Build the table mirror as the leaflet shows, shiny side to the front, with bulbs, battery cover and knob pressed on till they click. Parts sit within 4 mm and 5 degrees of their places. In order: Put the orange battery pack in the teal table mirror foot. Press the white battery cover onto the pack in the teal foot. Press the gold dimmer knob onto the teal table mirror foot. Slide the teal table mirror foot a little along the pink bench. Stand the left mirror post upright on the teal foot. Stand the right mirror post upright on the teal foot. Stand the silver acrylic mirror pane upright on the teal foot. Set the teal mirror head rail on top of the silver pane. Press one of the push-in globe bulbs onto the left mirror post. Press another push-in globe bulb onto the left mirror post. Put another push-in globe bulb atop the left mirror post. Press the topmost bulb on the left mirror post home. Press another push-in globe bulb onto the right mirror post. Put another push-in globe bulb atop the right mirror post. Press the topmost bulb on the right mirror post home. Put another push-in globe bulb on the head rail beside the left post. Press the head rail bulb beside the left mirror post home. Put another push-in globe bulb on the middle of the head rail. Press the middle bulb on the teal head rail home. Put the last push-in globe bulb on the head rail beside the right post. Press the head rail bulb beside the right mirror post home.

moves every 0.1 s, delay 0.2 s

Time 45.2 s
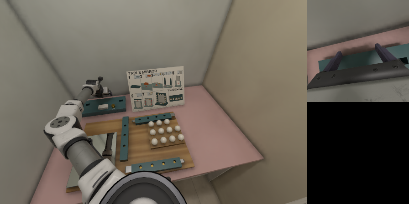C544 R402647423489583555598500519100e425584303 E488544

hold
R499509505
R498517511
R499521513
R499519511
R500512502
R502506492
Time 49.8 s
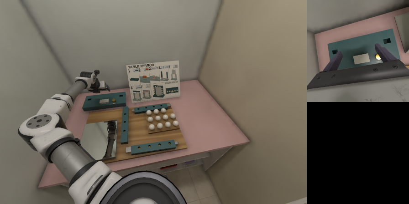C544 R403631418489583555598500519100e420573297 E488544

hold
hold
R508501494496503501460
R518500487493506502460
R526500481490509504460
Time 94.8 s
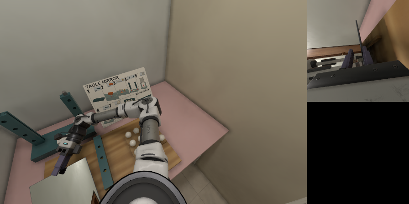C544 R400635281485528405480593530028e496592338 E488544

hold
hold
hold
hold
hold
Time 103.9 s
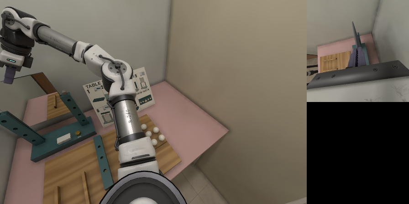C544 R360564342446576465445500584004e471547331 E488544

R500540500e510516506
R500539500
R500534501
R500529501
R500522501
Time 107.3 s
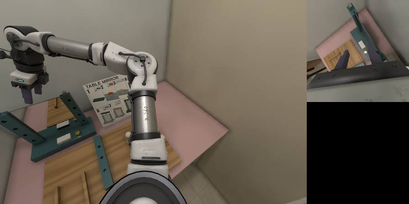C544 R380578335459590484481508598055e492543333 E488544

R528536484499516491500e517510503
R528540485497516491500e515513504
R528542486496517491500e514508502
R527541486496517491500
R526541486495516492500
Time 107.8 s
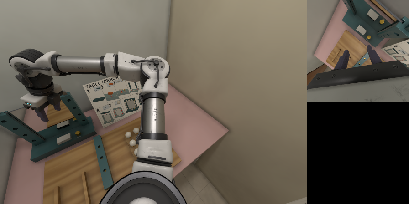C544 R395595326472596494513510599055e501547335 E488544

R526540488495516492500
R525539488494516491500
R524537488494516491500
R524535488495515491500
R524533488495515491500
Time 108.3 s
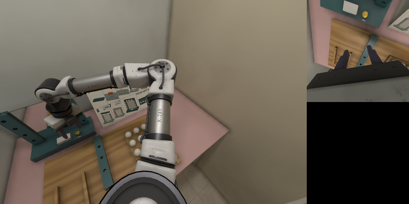C544 R409617319485599492545514588055e507549335 E488544

R523531487495516491500
R524530487495516490500
R524528487495515490500
R524526486496514490500
R523523487497513490500
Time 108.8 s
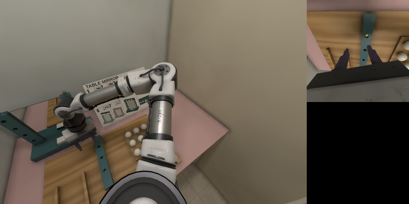C544 R421633313497599486569512572055e509552336 E488544

R519519489497510491500
R514514491498508493500
R508508495
R503504498500501499500
hold
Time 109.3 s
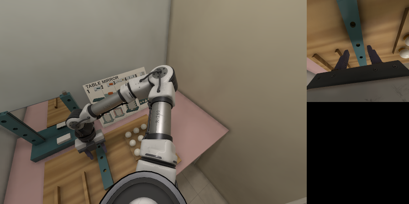C544 R433646306512597479585501552055e508555336 E488544

R500501500
hold
hold
hold
R499508500499500499500
R498517500499500498500
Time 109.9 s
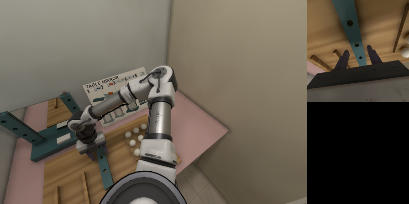C544 R434647305512597479586500551055e508555337 E488544

R499519500
R500516500
R500509500
R500504500
hold
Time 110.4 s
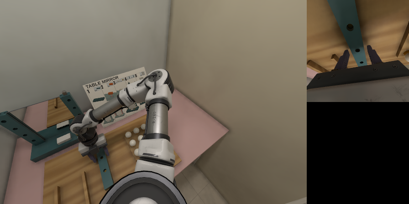C544 R434654305514596478586499551055e505559338 E488544

R500501500
R500500500500500500460
R500500500500500500460
R500500500500500500460
hold
R500500500500500500460
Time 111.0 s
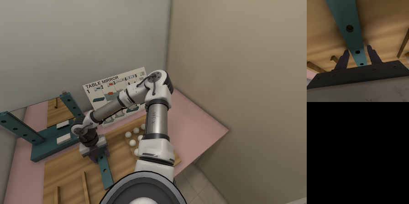C544 R434656305514597478586499551049e505560338 E488544

R500500500500500500490
R500500500500500500490
R500500500500500499490
hold
R500500500500500500500
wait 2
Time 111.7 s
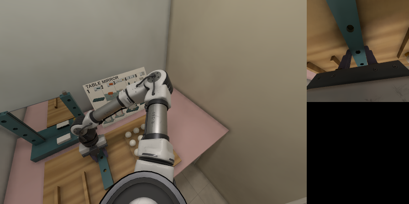C544 R434656305515597478586499551040e505560338 E488544

hold
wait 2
R500488500
R500477500
R500470500
R500467499
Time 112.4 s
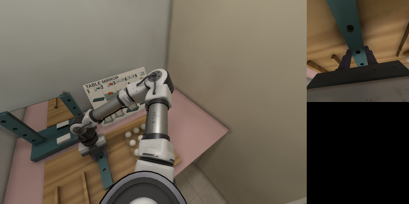C544 R434654305514596478586499551040e505559338 E488544

R498466499499500501500
R496468499498499504500
R491473497496499509500
R487477495494499514500
R485479494493498516500
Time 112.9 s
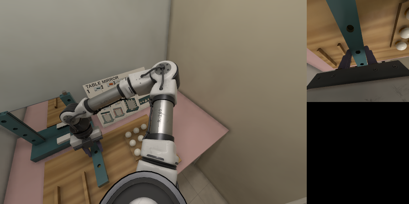C544 R433637305512597477586502552040e510550335 E488544

R485480496494498517500
R485480496494499517500e525520498
R485480497494500517500e524523498
R485479498494500518500
R485479498495500518500
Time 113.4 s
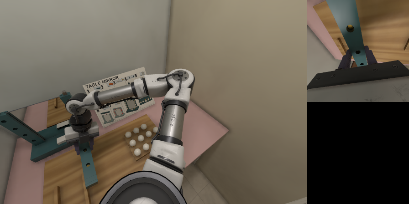C544 R424624302482592465578535552040e523556334 E488544

R486479499496501517500
R488480500496501515500
R491484500497501512500
R493489500498501509500
R495493500498500506500
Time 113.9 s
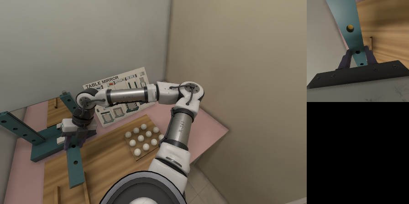C544 R417614302457580458565559547040e533568332 E488544

R498496500499500503500
R499498500
hold
hold
hold
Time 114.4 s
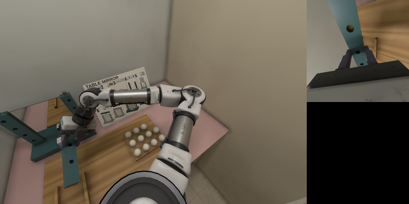C544 R415611301449575457559566545040e535572331 E488544

hold
R497498498499500501500
R491495496498501502500e495495502
R484491493497501504500e492486503
R478487490496502505500e487482504
R473483488495503506500e484482505
R469479488494504508500e482479504
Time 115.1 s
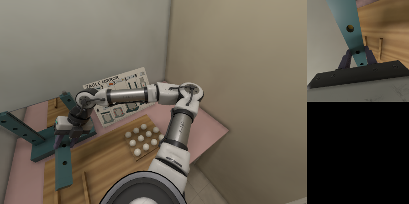C544 R411609300447572456558569543040e533569332 E488544

R465476489493505510500e482476503
R463473491493507512500e482475501
R463470493492510513500e483475499
R464468496492511514500e486476498
R465467500492512515500e486477497
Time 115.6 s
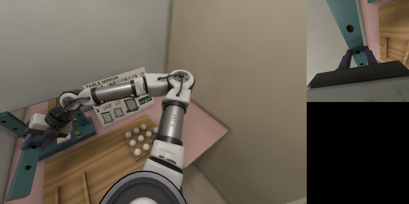C544 R392596293431555454548583528040e523557334 E488544

R468468505492514516500e487479496
R471469509493515517500e489483497
R474470513494516517500
R477472516495517517500
R481473519496518517500e487494500
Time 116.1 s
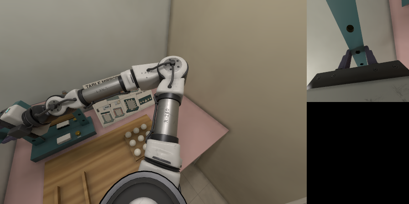C544 R374580295409527468526596505040e515545332 E488544

R486475521498518517500e487499502
R490478523499518516500e486500502
R493480523500518514500e486503503
R496482522501517513500e486504503
R500485522501516512500e486502502
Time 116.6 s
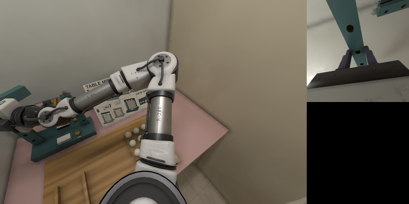C544 R365567306400496500496600496040e507542332 E488544

R502487520502515511500e486500501
R503489517502514509500e488500501
R504491514502512507500e490499500
R505492513502510506500e492498500
R504493509502507505500e493498500
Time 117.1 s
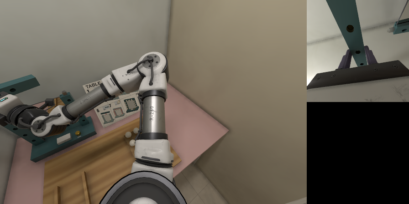C544 R366559317406477527477597503040e500543333 E488544

R503496506501505503500e495499500
R502498504500503502500e497498499
R501499502500502501500e498500500
R500499500
hold
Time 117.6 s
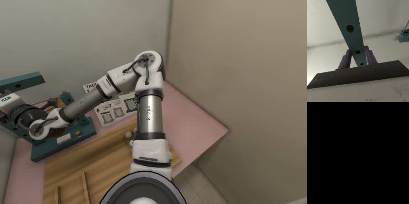C544 R367557321411471536472596507040e497542333 E488544

hold
hold
R500500501500501499500
R500503504500503497500e500506502
R501507508499507495500e500515506
R503513513497511493500e498524509
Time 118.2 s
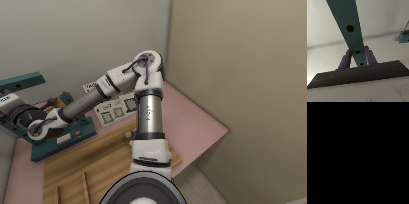C544 R367557321412472537472596508040e497542333 E488544

R504519515495514491500e495533511
R505524514495514490500e492542511
R505526512495512490500e492546510
R505525509495510492500e491542507
R505523506495508494500e491537504
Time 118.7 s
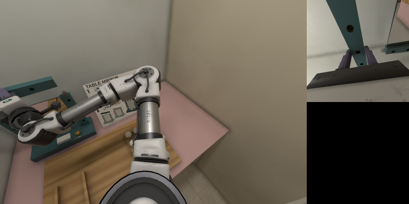C544 R369567328419489558491599506040e495556337 E488544

R504518503497505495500e494531502
R502511501498503497500e496520501
hold
R500501500500500500500
hold
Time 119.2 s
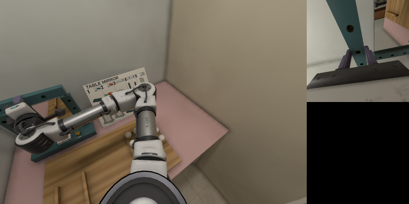C544 R371577330425501567501600499040e491574340 E488544

hold
R495501507
R490503514
R488504519
R488504519
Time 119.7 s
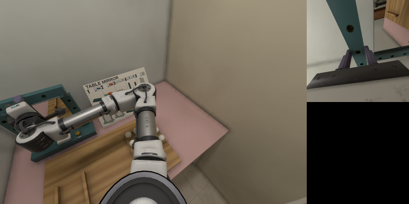C544 R369577332425501566501600500040e491575340 E488544

R489504516501500501500
R491503512
R495501508
R498501504
R500505501e500499500
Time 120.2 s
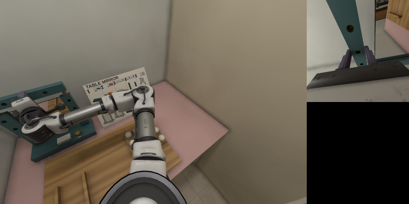C544 R364580341425500566500600500040e490577339 E488544

R500510500
R500508500
R500504500
R500501500
hold
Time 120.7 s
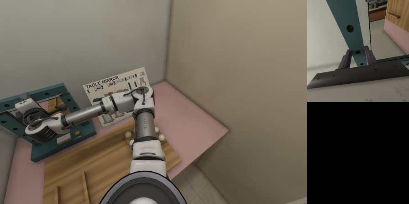C544 R363583341425500566500600500040e490578339 E488544

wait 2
R500504500
R500509500
R500510500
R500509500
R500506500
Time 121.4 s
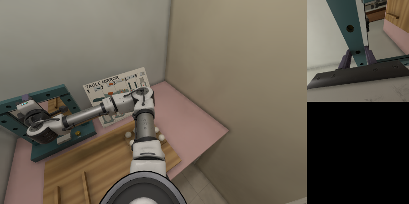C544 R363585341425500566500600500040e489580339 E488544

hold
R500503501
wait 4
R500502501
R500502501499500499512
hold
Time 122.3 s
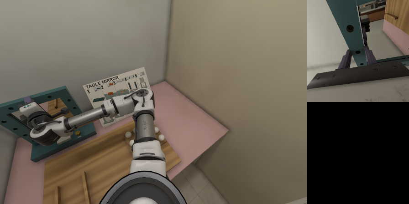C544 R363587341425499566500600501040e489582339 E488544

hold
hold
hold
hold
hold
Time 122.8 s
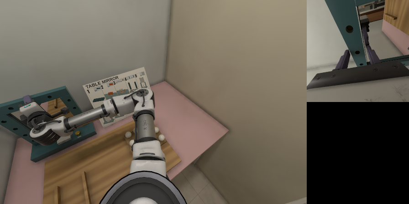C544 R363587341425500566500600500052e490581339 E488544

hold
R510499490
R520500481500500500494
R526502479497501498500e511498500
R525505482492502496500e510496500
R520509489488503493500e507497500
R516514497486503491500e507496500
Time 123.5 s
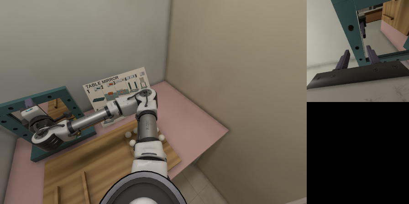C544 R370587335426502567502600499046e493581340 E488544

R515517501485502489500
R517517502485501488500
R519518500485500488500
R521519500485500488500
R524519500485499487500
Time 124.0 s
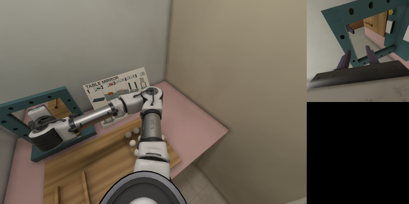C544 R379594333431528566516596476046e499579340 E488544

R527519500485498487500
R530518499485497488500
R532518499484496489500
R535519499484496489500e537498493
R537519500484495490500e537499490
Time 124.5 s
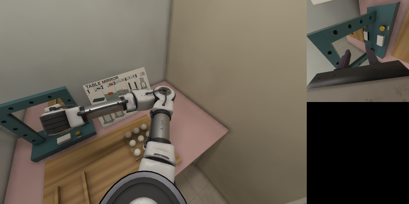C544 R392604333440560553538579453046e511578339 E488544

R539519501484495491500
R541519503483495492500
R542520505483495493500
R544521506482495494500
R546522507482494494500e535517479
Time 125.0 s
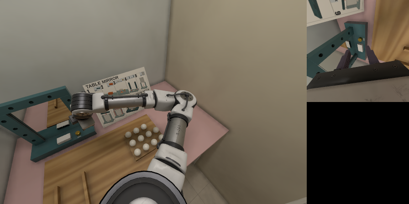C544 R415615333451584524557551436046e532581333 E488544

R547523507482494494500e532514479
R548525506483494495500e527515479
R549525504483493495500e523517480
R548524501484492496500e519516481
R545523498485492496500e516513483
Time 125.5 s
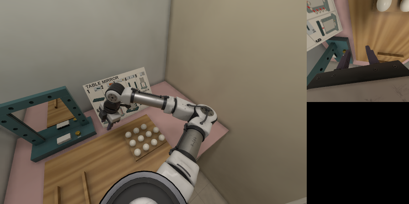C544 R439627337460591490568522430046e550590322 E488544

R537520497488493496500e512509487
R527515497491495497500e507505492
R514510498495497498500
R505505499
hold
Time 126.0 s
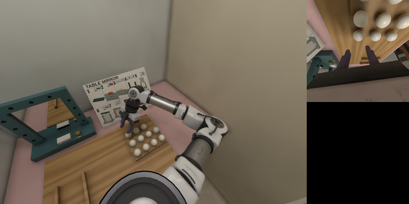C544 R461638336468587463577501436046e558597313 E488544

hold
hold
hold
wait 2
R500510499
R499520498
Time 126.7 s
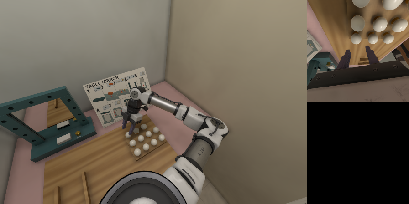C544 R462639336469587461578500437046e558597313 E488544

R499523499
R499521500
R500519500
R500516500e500505498
R500511500e500502499
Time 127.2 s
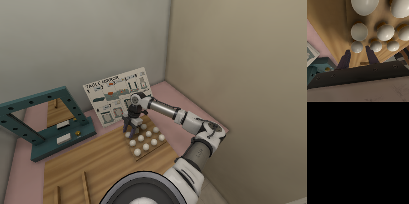C544 R462649336469587461578500437046e557602312 E488544

R500505501e500500500
R500502500
hold
R500500500500500500460
R500500500500500500460
R500500500500500500460
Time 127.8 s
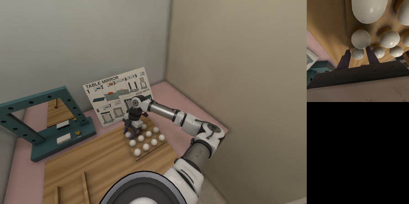C544 R462653335469587461578500437046e557603311 E488544

R500500500500500500463
hold
hold
R500487500
R498475500
R483471501504497502500
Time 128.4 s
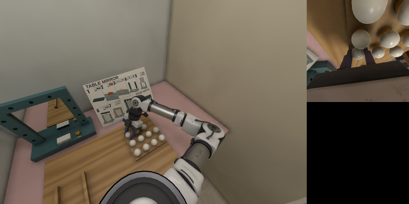C544 R462653335469587461578500437034e557604311 E488544

R467473502509494505500e485488518
R455475502513493506500
R450477500514492507500
R447480498515492507500e471492523
R447483496515492507500e470490522
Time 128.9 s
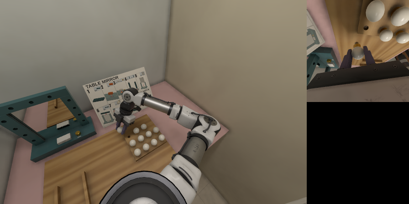C544 R450640336467589469582511444034e552598318 E488544

R447484493516492507500e470493520
R448486491516492508500e469493518
R449488489516492508500
R449490487516492507500
R450493486516492507500
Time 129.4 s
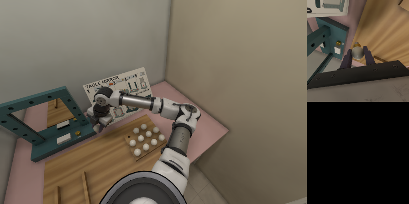C544 R421631333458590489586535464034e534593330 E488544

R452496486516493507500
R455499485517494507500e464494510
R456501485518494507500
R458504486518494506500
R461507487518495505500
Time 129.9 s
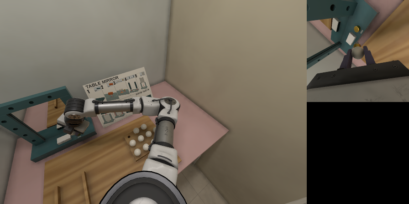C544 R395627325447584509584553490034e514590337 E488544

R463511489518497504500
R465513491519498504500
R466515492519499504500
R467515492519499504500
R465514491519499503500
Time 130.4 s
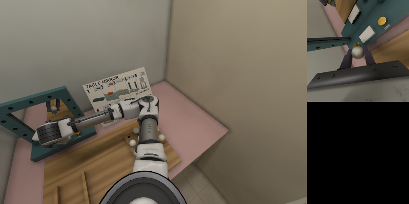C544 R376630319439574528579560514034e492590339 E488544

R463514490519500503500
R461515489518500503500
R463517490517499503500
R472517495515499501500
R482516501511499500500e478503489
